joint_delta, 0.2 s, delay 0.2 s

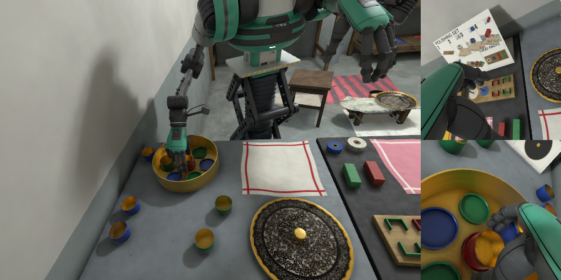R joints -38 13 35 125 27 -57 6, 264 -458 32, -1 0 -100, 91 -41 -1, 72, tips 15 3 125, 24 90 126, 6 90 125, -10 40 64, -22 39 59. L joints 87 7 -64 92 46 -105 68, 491 -74 385, 0 0 -100, -100 0 0, 96, tips 15 12 123, 21 -106 124, 4 -106 125, -13 -107 122, -28 -104 102. Torso joints 337. Base. Camera 838 -465 586, -75 15 -64, 29 95 -12

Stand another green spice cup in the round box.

R565540499564466366581501t500500500i499500500m500500500r500500502l500499501 L500499500498500501499500 B500500500
